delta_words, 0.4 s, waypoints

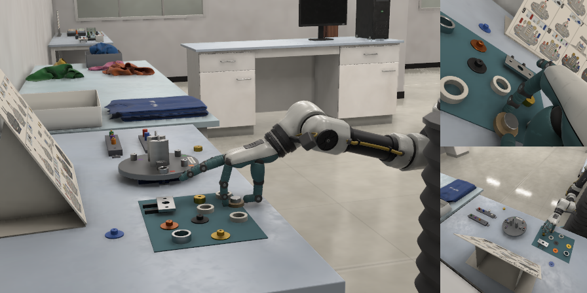R 12 395 1095, -31 95 -8, -94 -32 -11, 74, tips 16 16 107, 22 57 126, 4 153 102, -18 145 98, -38 123 85. Base. Camera 407, -1 25 97, 100 2 0

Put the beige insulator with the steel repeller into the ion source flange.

R left 13 up 33 away 16 tipaway 0 close 15t500501499i498490496m500499501r500500500l500500501
